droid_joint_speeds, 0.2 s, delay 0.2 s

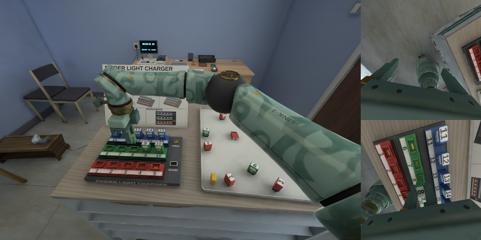R joints 104 3 -95 63 -117 106 -39, 561 9 109, 0 1 -100, 91 -41 0, 19. L joints -10 108 37 119 152 -118 98, 379 377 231, 0 0 -100, 34 -94 0, 110. Torso joints 284. Base. Head -21 39. Camera 168 -31 471, 73 -28 -62, -36 -93 0

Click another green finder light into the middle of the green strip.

[-0.11, -0.01, -0.03, -0.02, -0.03, -0.10, 0.04, 1.00, -0.01, 0.00, 0.00, 0.00, 0.00, 0.01, -0.01, 0.00, 0.000, 0.000, 0.000, 0.00, 0.00, 0.00]
